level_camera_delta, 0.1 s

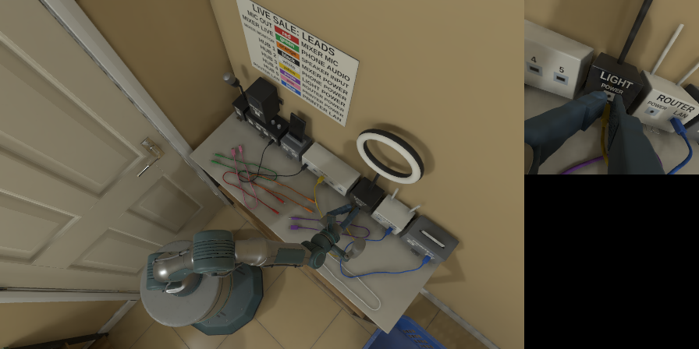R 185 1144 297, 68 29 67, 72 -10 -69, 9. Base. Camera 2046, -13 92 37, 99 14 0

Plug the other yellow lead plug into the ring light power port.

R511500511499500501491 B500500500
